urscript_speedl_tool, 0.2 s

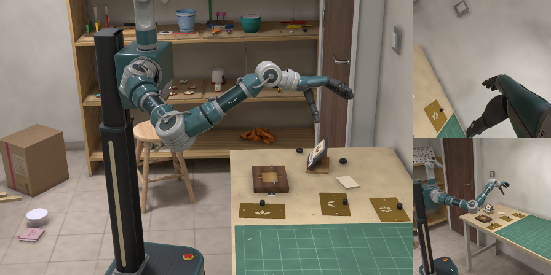R 350 634 1647, 56 79 -24, 81 -46 37, 96, tips 15 -12 123, 21 106 124, 4 106 125, -13 107 122, -28 104 102. Base. Camera 960, -1 40 92, 100 4 0

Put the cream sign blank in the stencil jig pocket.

speedl(in_tool([0.001, 0.000, -0.001, 0.00, 0.00, 0.00]), a=5)
rq_move(0)
set_thumb([0.000, 0.000, 0.000])
set_index([0.000, 0.000, 0.000])
set_middle([0.000, 0.000, 0.000])
set_ring([0.000, 0.000, 0.000])
set_little([0.000, 0.000, 0.000])
set_base([0.098, 0.227, -0.09])
